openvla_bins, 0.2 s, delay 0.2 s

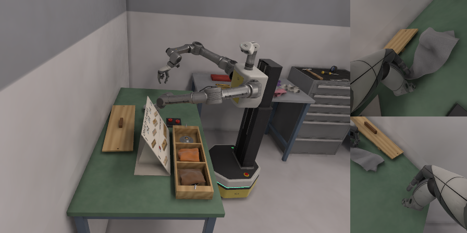R -105 -295 1873, -7 86 51, -96 8 -26, 13, tips 15 30 134, 16 72 136, 7 47 80, -11 44 72. L -171 17 1624, -10 85 52, 95 23 -19, 16, tips 15 -28 133, 16 -73 135, 7 -47 80, -11 -43 71. Base. Camera 866, 7 -86 -51

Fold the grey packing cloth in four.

128 128 128 128 128 128 32 128 128 128 128 128 128 128 128 128 128 128 128 128 128 128 128 128 128 21 129 126 128 129 130 128 128 128 128 128 128 128 128 128 128
